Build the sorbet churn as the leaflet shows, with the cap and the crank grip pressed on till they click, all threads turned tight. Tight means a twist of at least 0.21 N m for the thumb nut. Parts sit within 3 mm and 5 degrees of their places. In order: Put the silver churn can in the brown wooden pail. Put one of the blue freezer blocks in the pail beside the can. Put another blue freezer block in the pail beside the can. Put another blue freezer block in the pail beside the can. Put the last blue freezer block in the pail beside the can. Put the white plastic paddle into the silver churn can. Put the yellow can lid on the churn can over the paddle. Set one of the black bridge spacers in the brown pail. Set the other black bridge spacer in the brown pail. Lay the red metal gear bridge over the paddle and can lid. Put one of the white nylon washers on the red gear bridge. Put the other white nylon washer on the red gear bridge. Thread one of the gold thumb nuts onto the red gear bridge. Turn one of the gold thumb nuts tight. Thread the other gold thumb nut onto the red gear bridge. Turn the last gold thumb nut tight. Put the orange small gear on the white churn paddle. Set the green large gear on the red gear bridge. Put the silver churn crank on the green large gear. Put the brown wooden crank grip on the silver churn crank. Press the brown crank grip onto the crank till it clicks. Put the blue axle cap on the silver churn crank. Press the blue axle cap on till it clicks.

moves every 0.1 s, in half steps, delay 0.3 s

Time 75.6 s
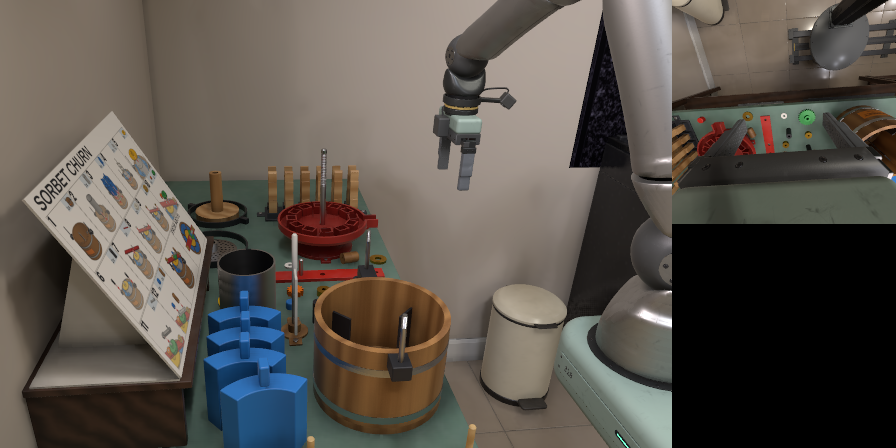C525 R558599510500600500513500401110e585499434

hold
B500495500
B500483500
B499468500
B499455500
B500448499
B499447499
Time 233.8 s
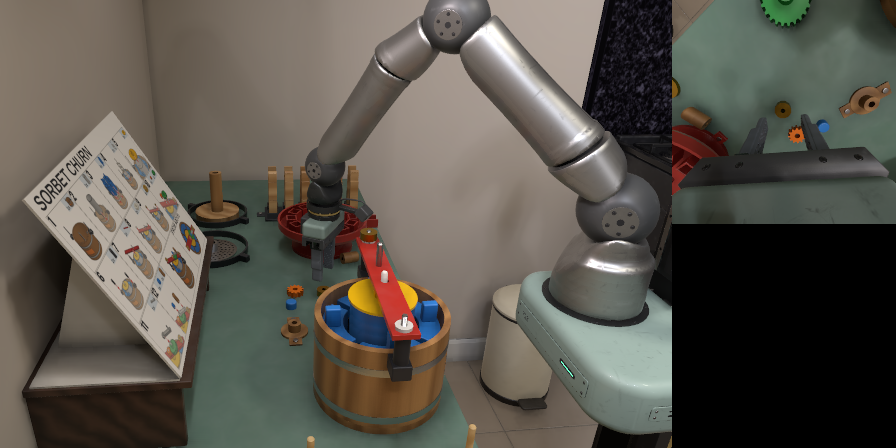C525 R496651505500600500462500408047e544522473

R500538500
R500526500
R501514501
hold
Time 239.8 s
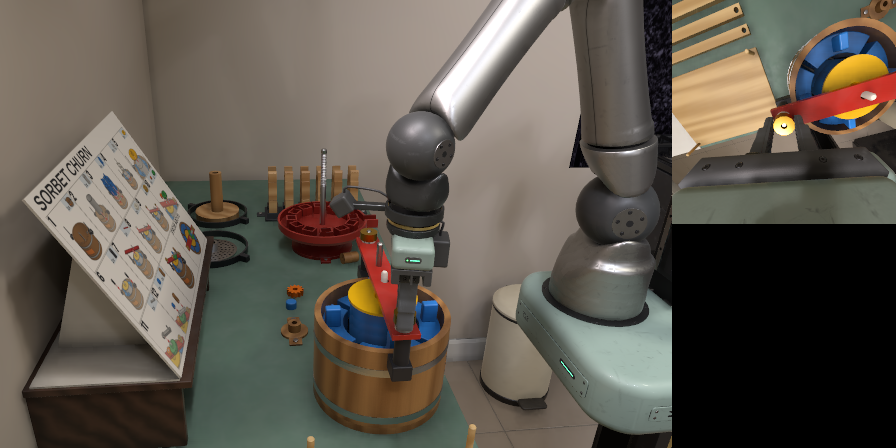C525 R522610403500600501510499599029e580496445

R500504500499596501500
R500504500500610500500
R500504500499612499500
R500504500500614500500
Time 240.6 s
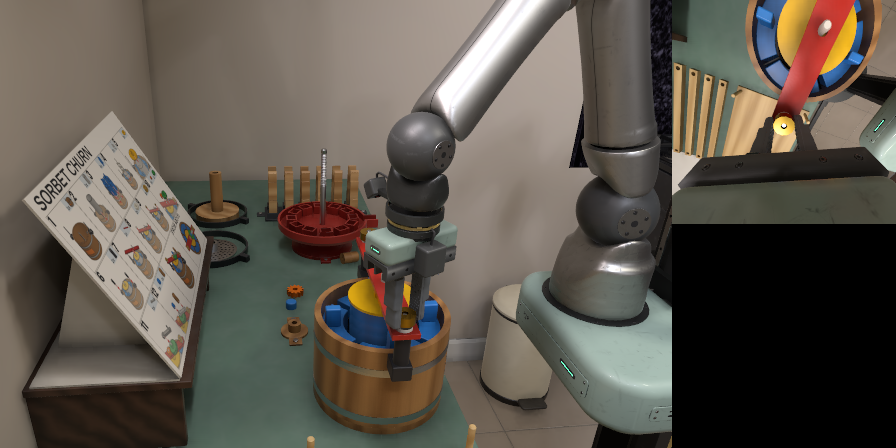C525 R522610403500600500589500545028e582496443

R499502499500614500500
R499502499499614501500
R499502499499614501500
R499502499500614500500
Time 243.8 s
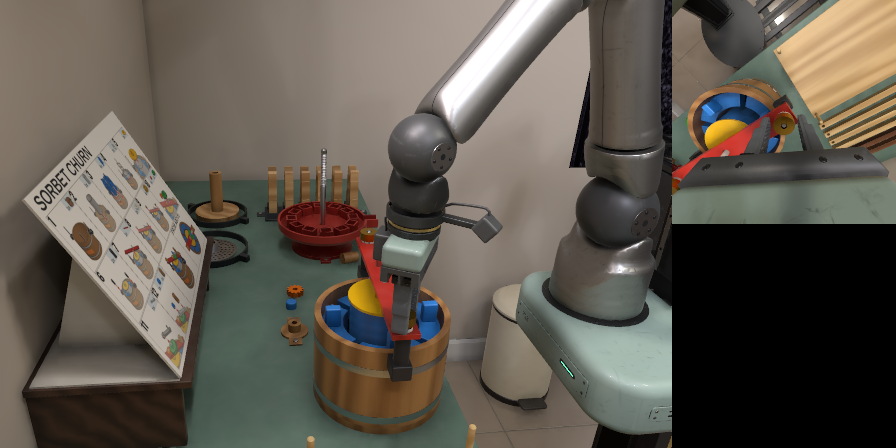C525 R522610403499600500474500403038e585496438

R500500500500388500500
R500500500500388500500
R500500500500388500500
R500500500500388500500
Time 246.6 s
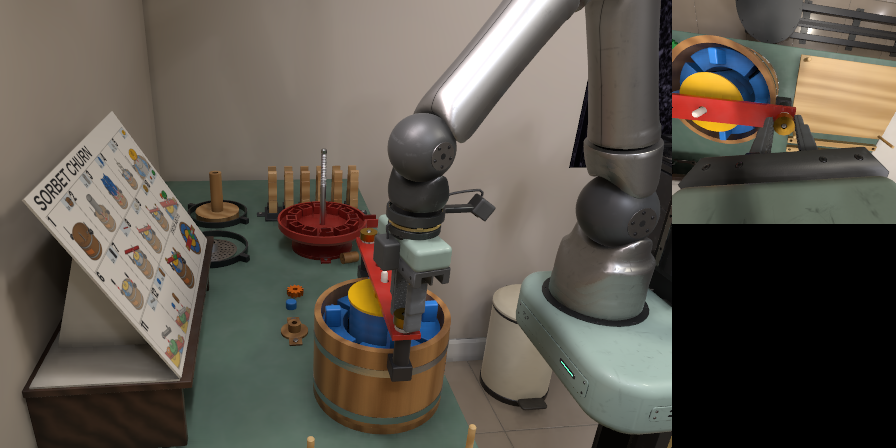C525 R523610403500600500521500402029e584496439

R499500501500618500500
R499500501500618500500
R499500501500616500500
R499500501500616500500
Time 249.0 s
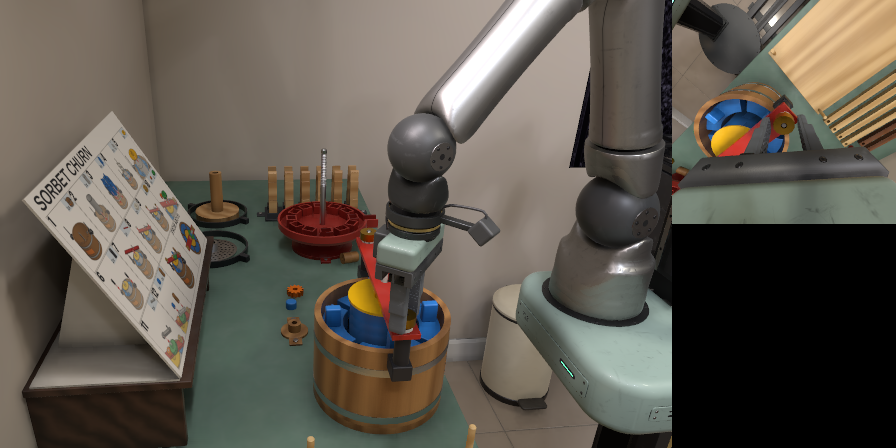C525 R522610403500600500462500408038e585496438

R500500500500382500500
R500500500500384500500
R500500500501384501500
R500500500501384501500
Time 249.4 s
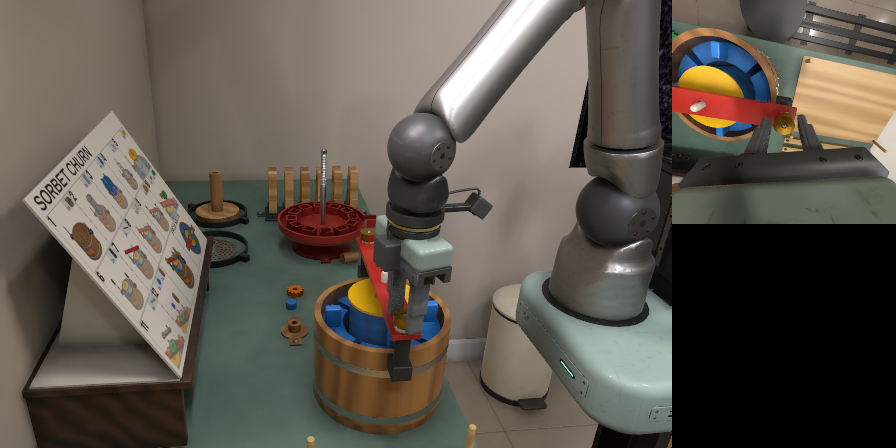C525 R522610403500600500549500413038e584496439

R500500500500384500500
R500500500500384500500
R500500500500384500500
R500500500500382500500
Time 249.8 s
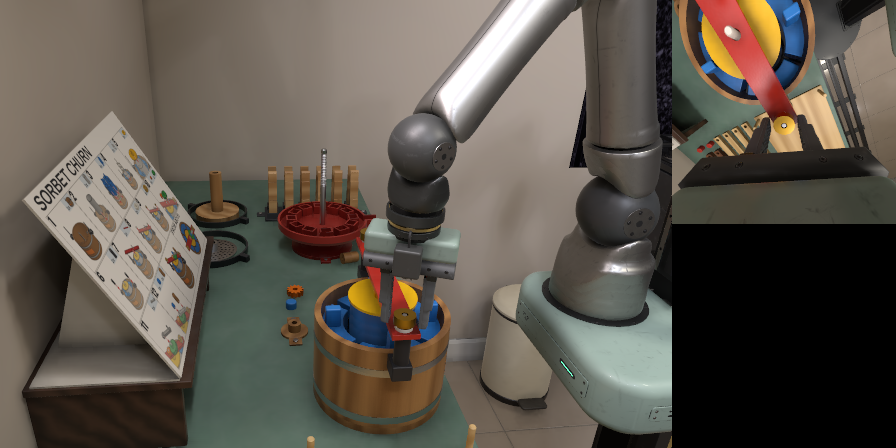C525 R522610403499600500599501484038e583496441

R500500500500382500500
R500500500500384500500e490502516
R500500500500400500462
R500500500500484500500
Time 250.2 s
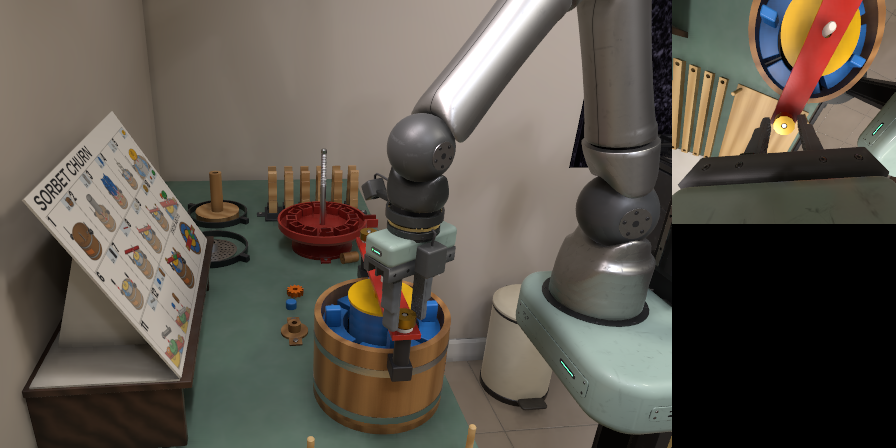C525 R522610403500600500574500567038e582496443

R500500500500572500500
R500500500500610500500
R500500500500618500500
R500500500500618500500
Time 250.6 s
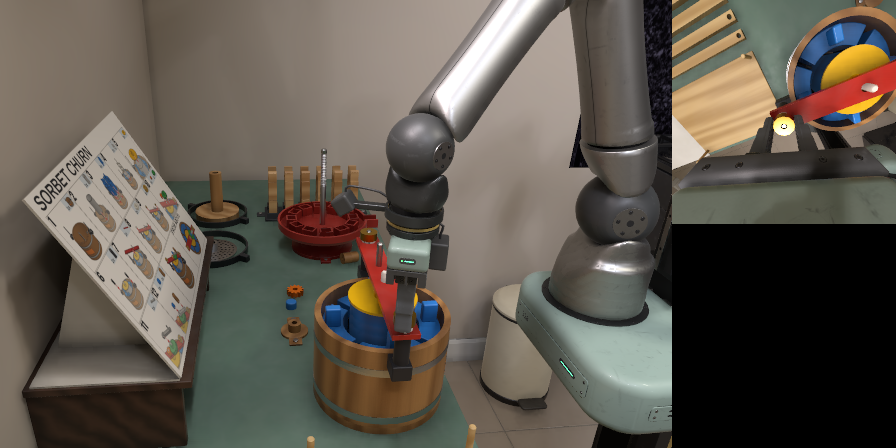C525 R522610403500600500527500596029e580496445

R500500500500616500500
R500500500500616500500
R500500500500618500500
R499500499500618500500
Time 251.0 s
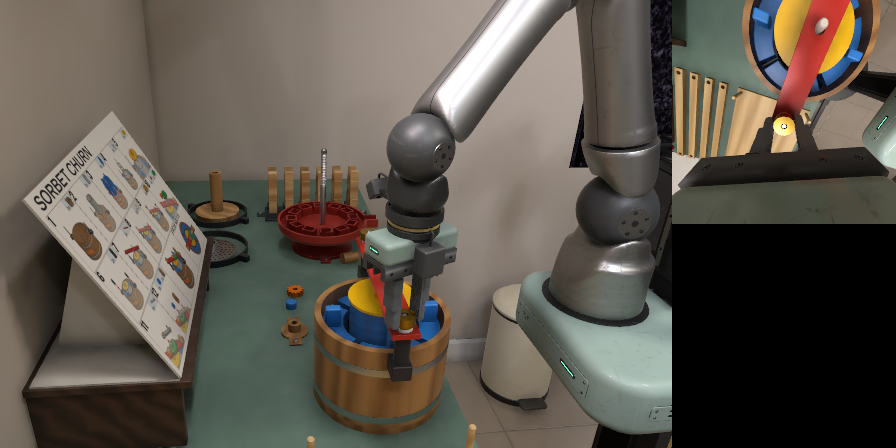C525 R522610403500600500591500542029e582496442

R499500499500616500500
R499500499500616500500
R499500499500618500500
R499500499500616500500
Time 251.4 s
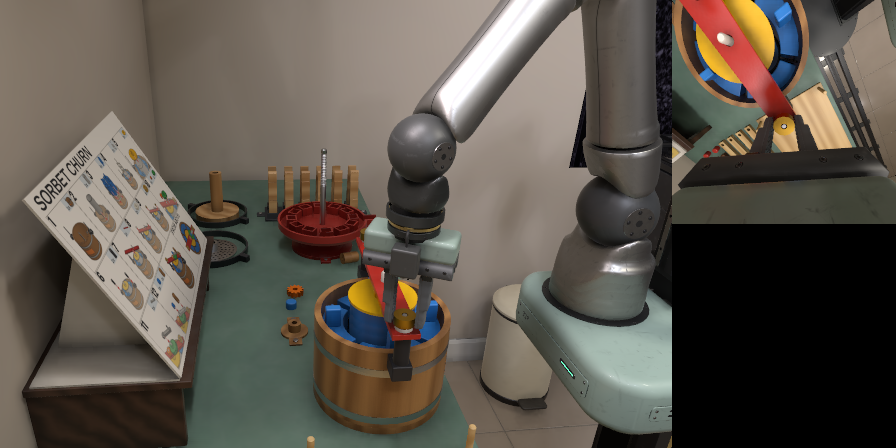C525 R523610403500600500589500455029e583496441

R499500499500616500500
R497500500500618500500
R497500500500618500500
R499500501500616500500
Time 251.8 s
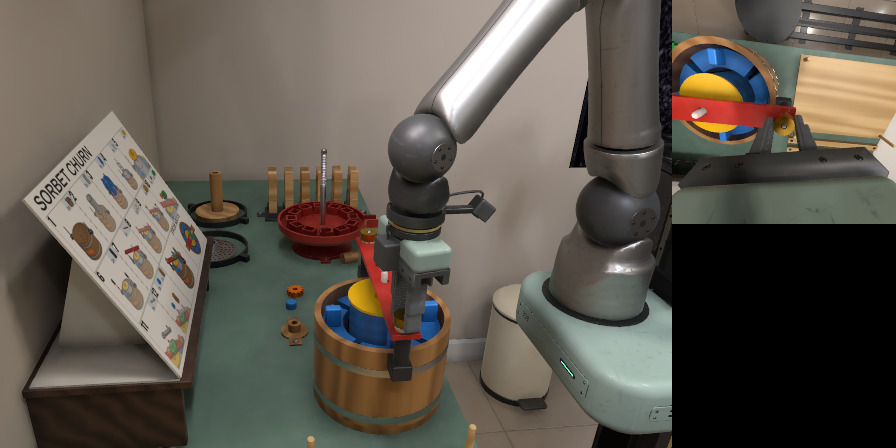C525 R523610403500600500521500402029e584496439

R499500501500616500500
R499500501500618500500
R499500501500618500500
R499500501500616500500
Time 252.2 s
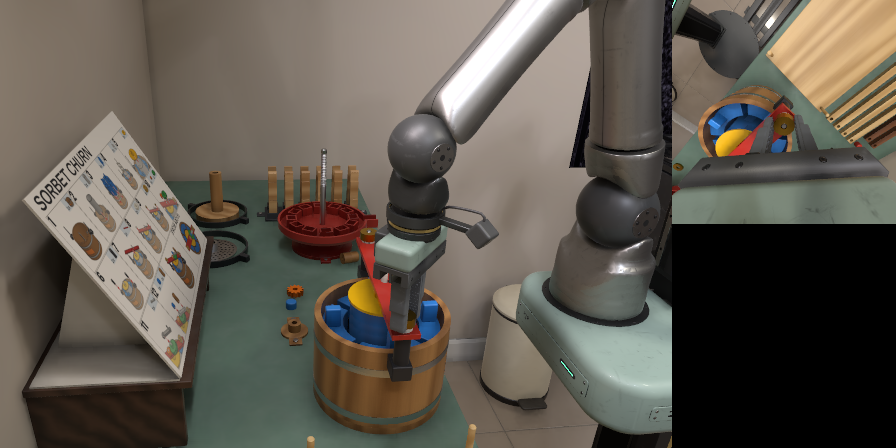C525 R523610402500600500436500423029e585496437

R499500501500616500500
R499500501500618500500
R500500503500610500500
R501500501500568500500
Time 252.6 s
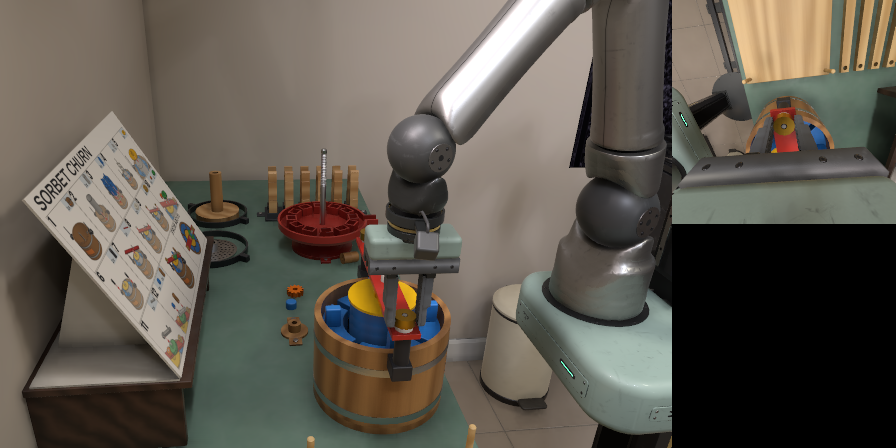C525 R522610402500600500400500502029e585496436

hold
hold
R501500501500500500500
hold
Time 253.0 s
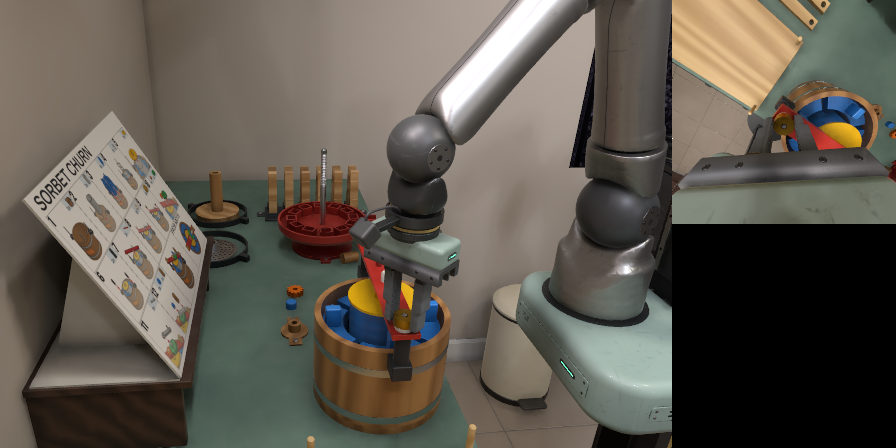C525 R522610402500600500427500569029e586496434

R501500501500490500510
R501500501500448500509
R500500500500406500500
R500500500500388500500
R500500500500384500500
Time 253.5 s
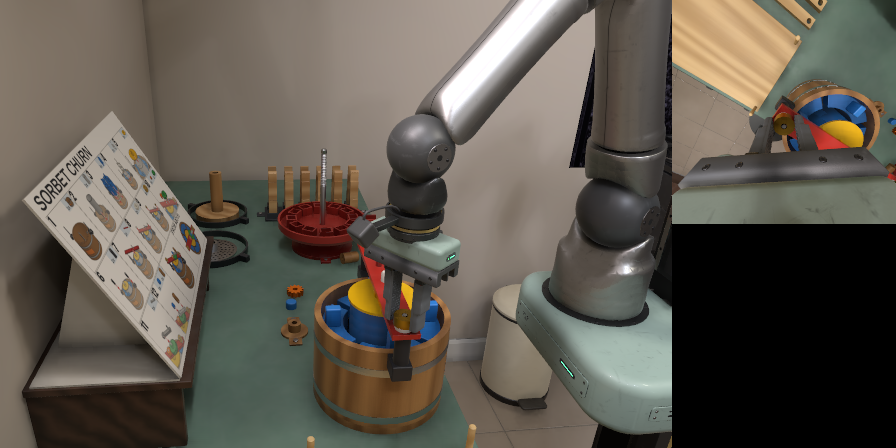C525 R522610403500600500427500568039e586496434

R500500500500382500500
R500500500500382500500
R500500500500384500500
R500500500500384500500
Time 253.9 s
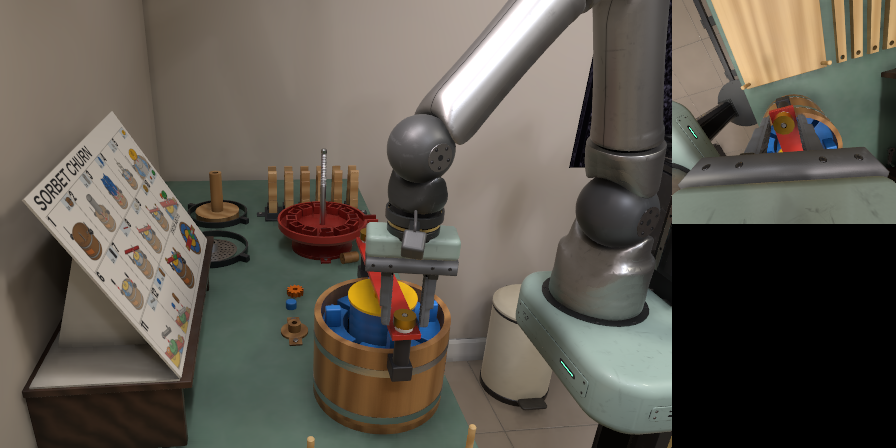C525 R523610403500600500400500495038e585496436

R500500500500382500500
R500500500500384500500
R500500500500384500500
R500500500500384500500
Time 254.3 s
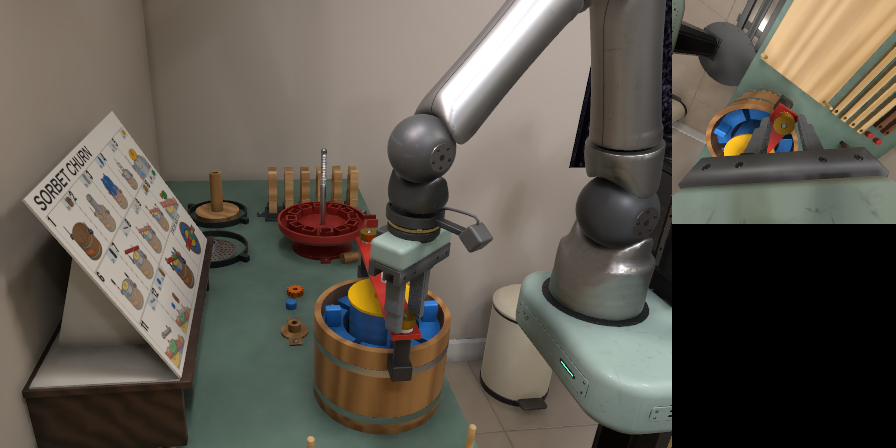C525 R522610403500600500442500419038e585496437

R500500500500384500500
R500500500500382500500
R500500500500382500500
R500500500500384500500
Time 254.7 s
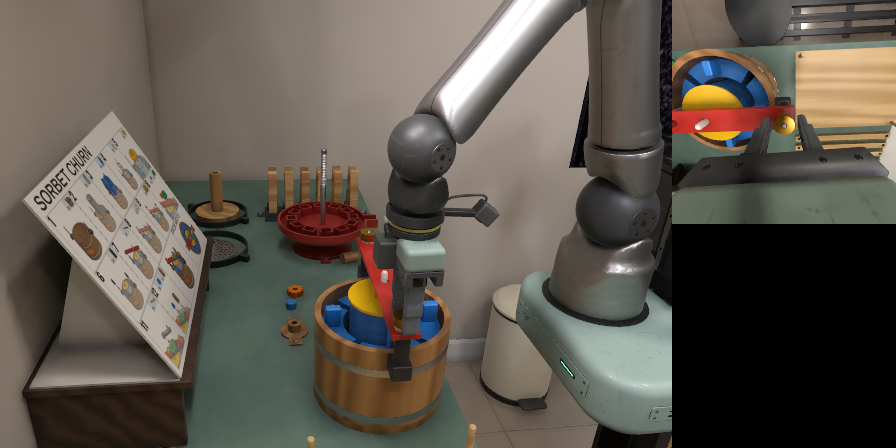C525 R522610403500600500527500404038e584496439

R500500500500384500500
R500500500501384501500
R500500500501384501500
R500500500500384500500
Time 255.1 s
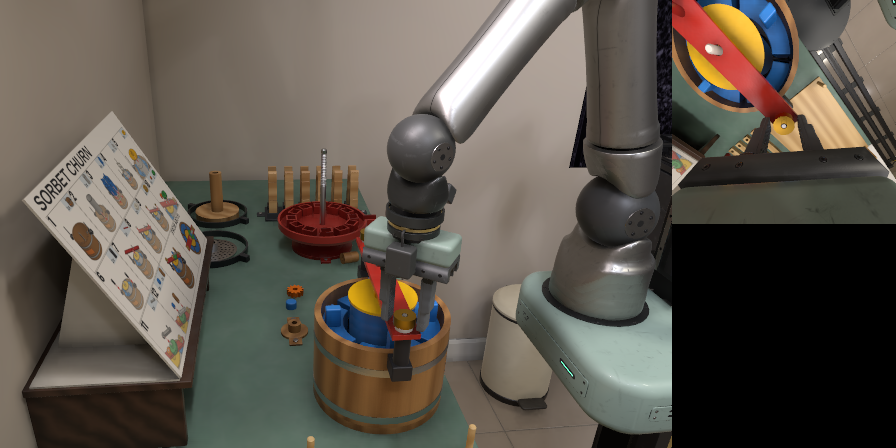C525 R523610403500600500592500462038e583496440

R500500500500382500500e490502516
R500500500500382500500
R500500500500384500500
R500500500500402500462
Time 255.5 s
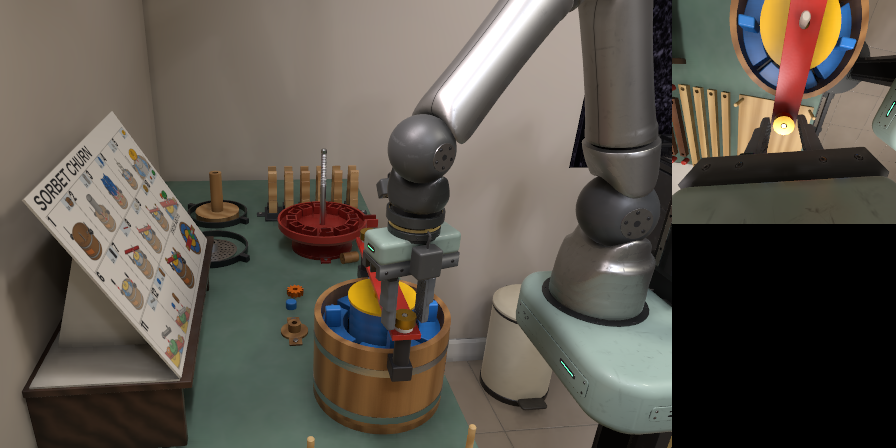C525 R522610403500600500588500548038e582496442

R500500500500484500500
R500500500500570500500
R500500500500610500500
R500500500500618500500
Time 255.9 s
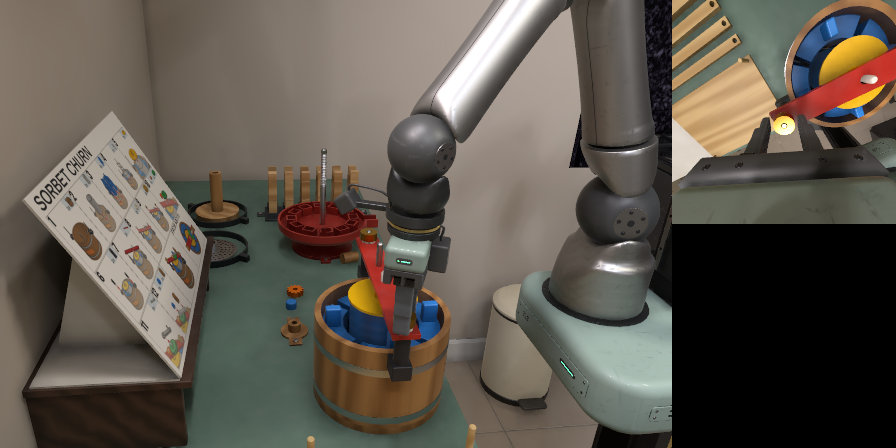C525 R522610402500600500522500598034e580496445

R500500500500618500500
R500500500500618500500
R500500500500616500500
R500500500500616500500
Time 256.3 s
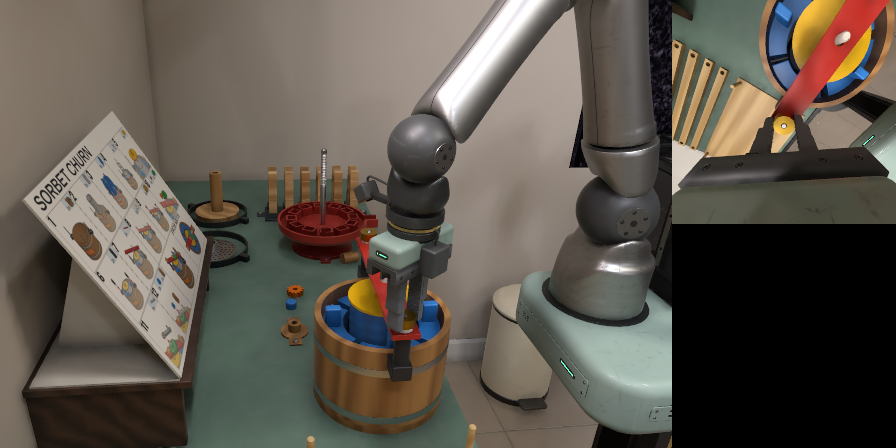C525 R522610403500600500579500561029e581496443

R500500500500616500500
R500500500500618500500
R500500500500618500500
R500500500500616500500
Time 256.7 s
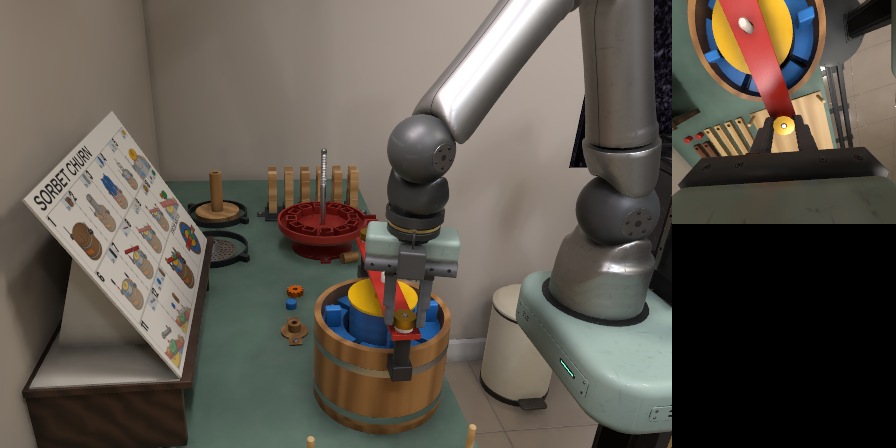C525 R523610403500600500597500476029e582496441

R500500500500616500500
R500500500500618500500
R500500500500618500500
R500500500500616500500
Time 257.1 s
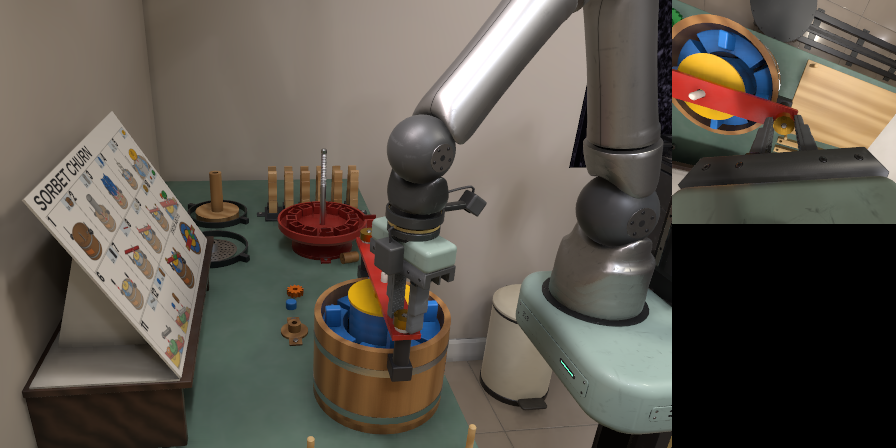C525 R523611403500600500542500409029e583496439

R500500500500616500500
R500500500500616500500
R500500500500616500500
R500500500500618500500
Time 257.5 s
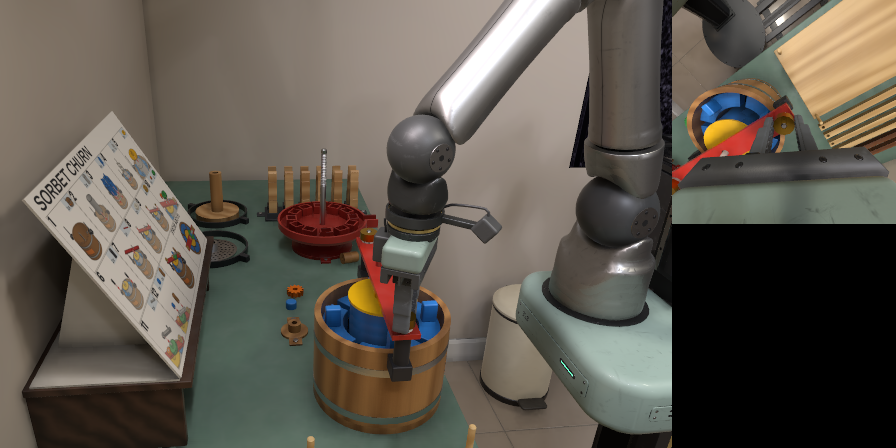C525 R523611403500600500454500411029e584496438

R500500500500618500500
R500500500500616500500
R500500500500616500500
R500500500500608500500
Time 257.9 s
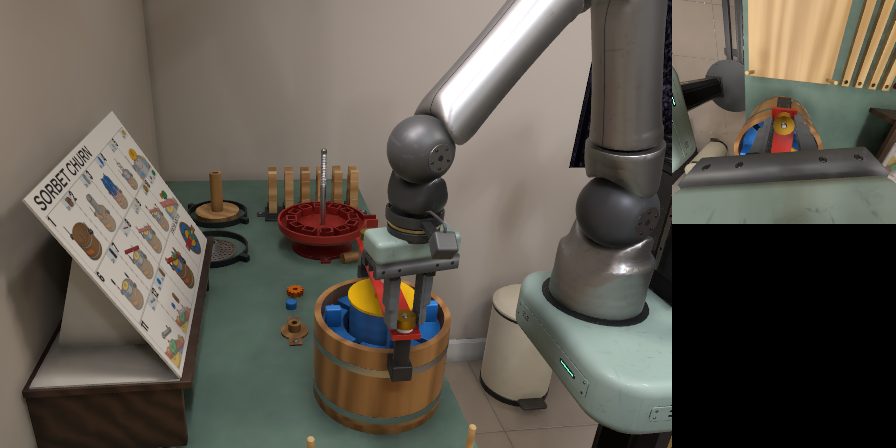C525 R523611403500600500402500480029e585496436

R500500500500568500500
hold
hold
R500500500500500500500
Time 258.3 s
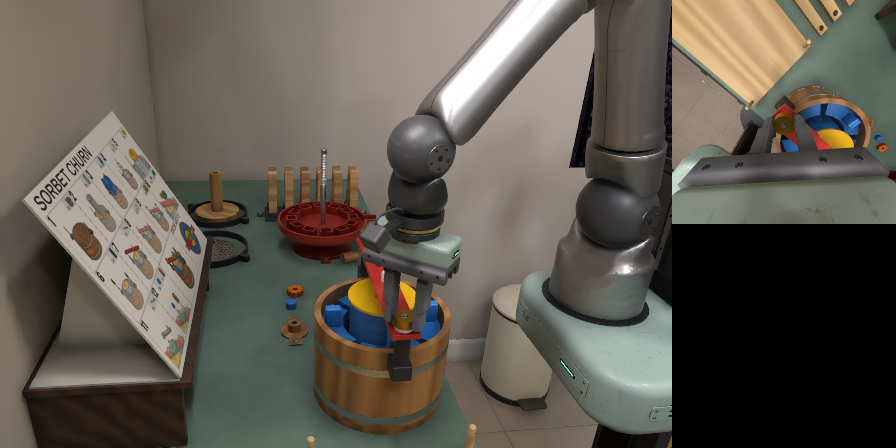C525 R522611403500600500422500562029e586496435

R500500500500492500510
R500500500500450500509
R500500500500406500500
R500500500500388500500
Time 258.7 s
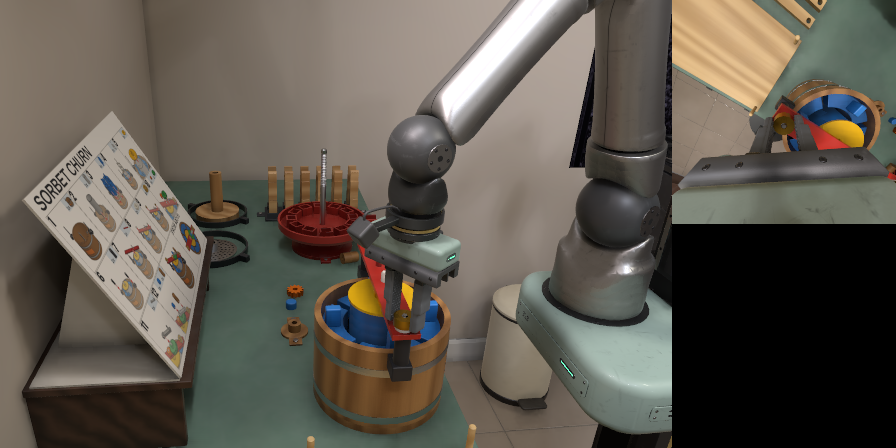C525 R522611403500600500428500570029e586496434

R500500500500384500500
R500500500500382500500
R500500500500384500500
R500500500500384500500
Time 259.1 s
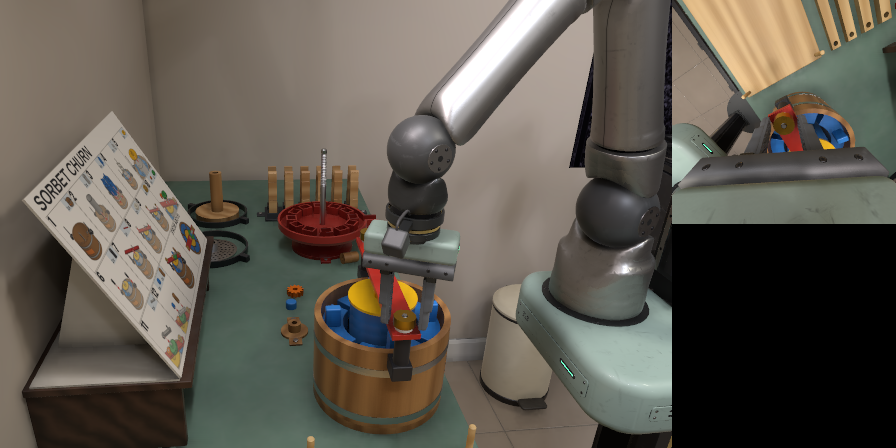C525 R523611403500600500402500518038e585496435

R500500500500384500500
R500500500500382500500
R500500500500382500500
R500500500500384500500
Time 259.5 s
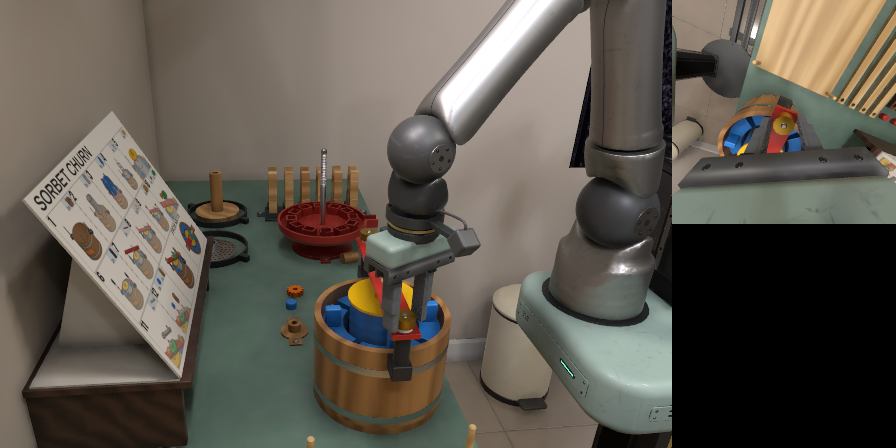C525 R522611403500600500425500434038e585496437

R500500500500384500500
R500500500500384500500
R500500500500384500500
R500500500500382500500
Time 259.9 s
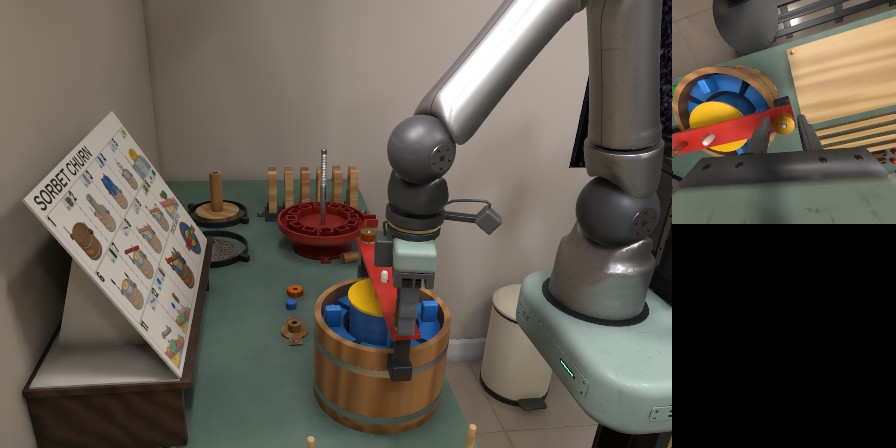C525 R522611402500600500505500400038e584496438

R500500500500382500500
R500500500500384500500
R500500500500384500500
R500500500500384500500
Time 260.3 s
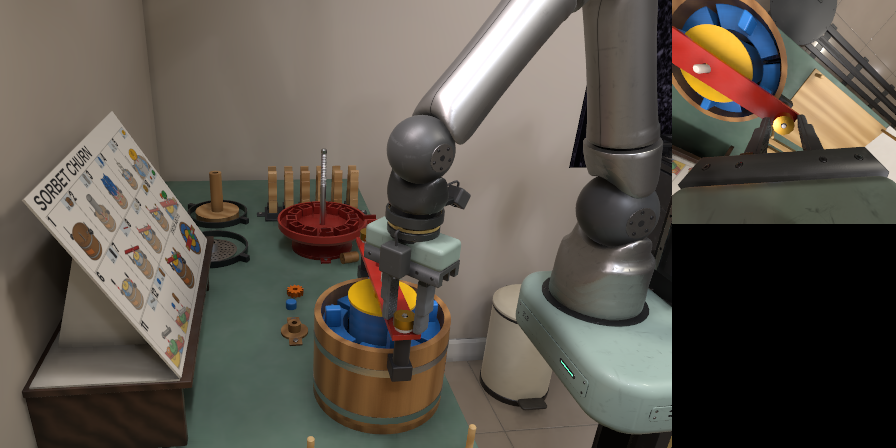C525 R523611402500600500582500442038e583496440

R500500500500384500500
R500500500500384500500
R500500500499382501500
R500500500499382501500
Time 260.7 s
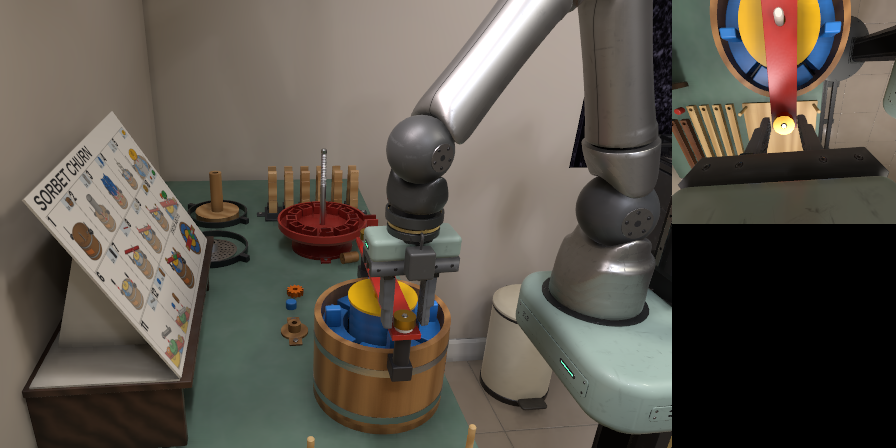C525 R522611402500600500596500527038e582496442

R501500501500400500462e490502516
R500502500500480500500
R499500501500566500500
R499500501500606500500
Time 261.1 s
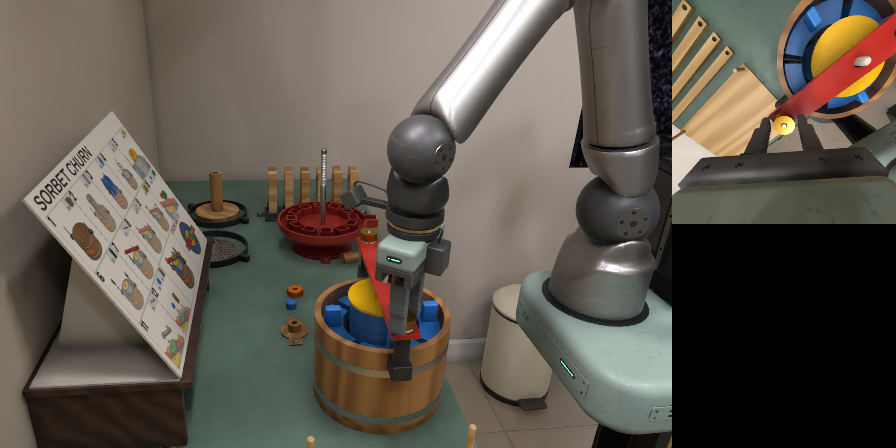C525 R522611403500600500538500592038e581496444

R499500501500614500500
R499500501500612500500
R499500501500612500500
R499500501500612500500
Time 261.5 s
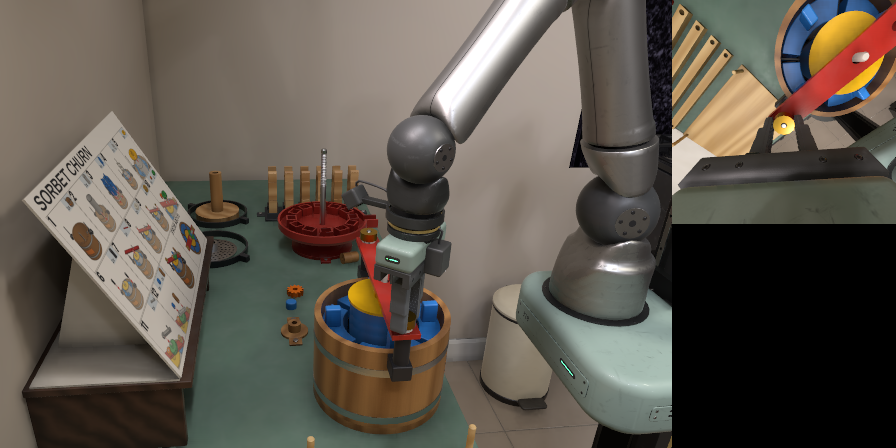C525 R523611402500600500561500579029e581496444

R499500501500612500500
R499500501500612500500
R500500503500612500500
R501500501500612500500
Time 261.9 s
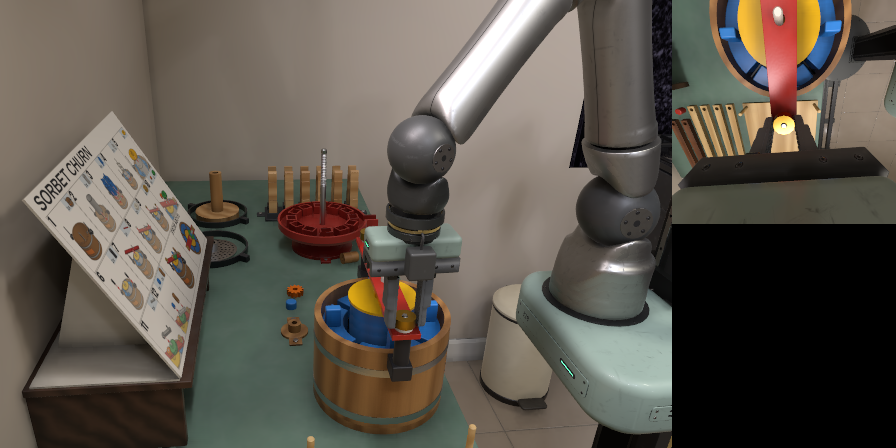C525 R522611402500600500600500506029e582496442

R501500501500612500500
R501500501500612500500
R501500501499610499500
R501500501499610499500
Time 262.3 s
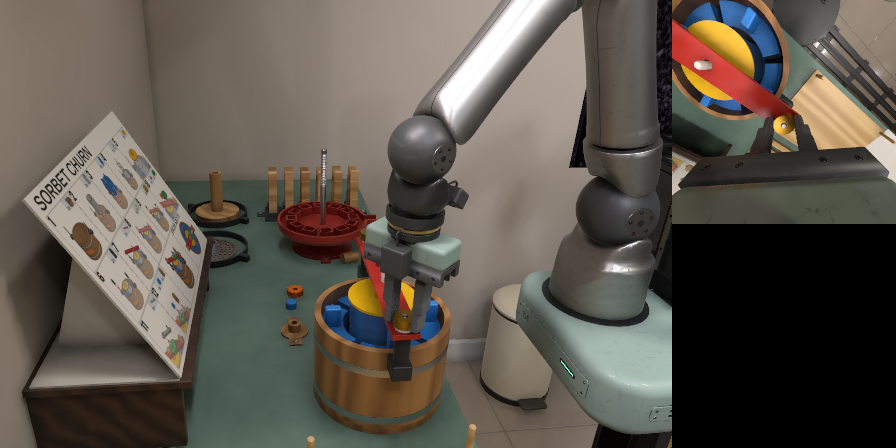C525 R522611402499600500569500428029e583496440

R501500501500612500500
R500500500500612500500
R500500500500612500500
R500500500500612500500
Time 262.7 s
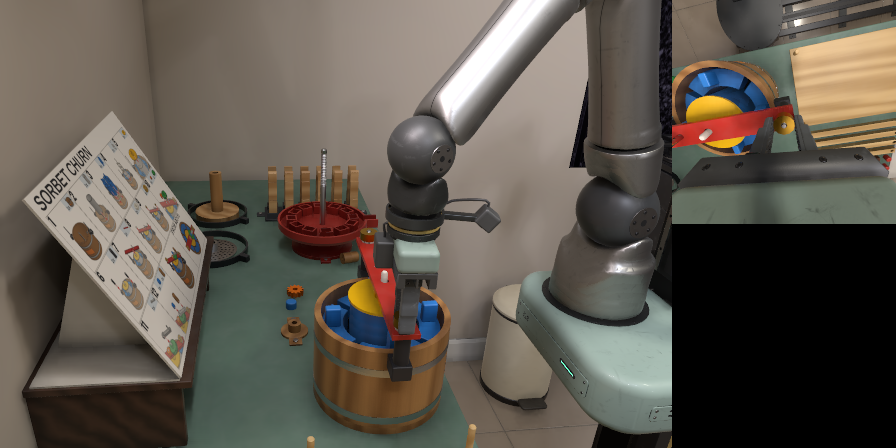C525 R522611403500600500491500400029e584496438

R500500500500610500500
R500500500500610500500
R500500500500612500500
R500500500500612500500
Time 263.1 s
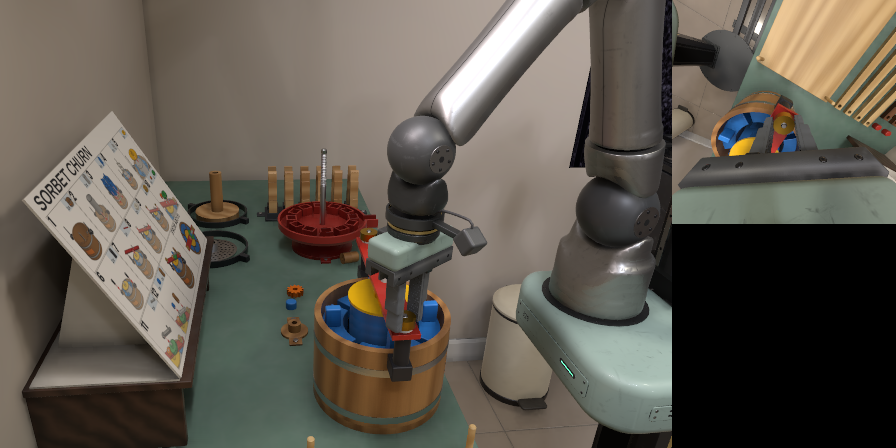C525 R522611403500600500419500442029e585496437

R500500500499606501500
R499500499499566501500
R500500500500524500500
hold
